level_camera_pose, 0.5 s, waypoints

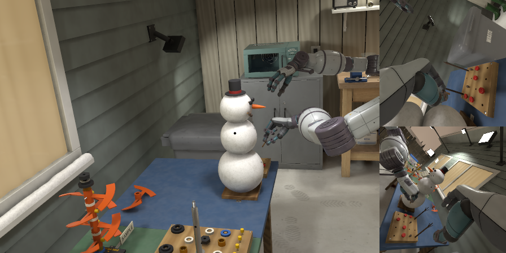R 423 558 2143, -53 83 -17, -55 -50 -67, 78, tips 21 9 153, 30 107 154, 6 107 154. L 318 742 1886, -69 72 -6, 45 37 -81, 0, tips 21 -42 153, 24 -71 155, 9 -55 80. Base. Camera 914, -3 32 95, 99 10 0
R606639786447583483445450433078t500500500i500500500m500500500 L580685722431572494545537419000t500500500i500500500m500500500 B500500500

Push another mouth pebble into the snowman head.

R606640786447583483445451433078m500499500 L584669706409542501522550416000t501491498i501509497m500499499
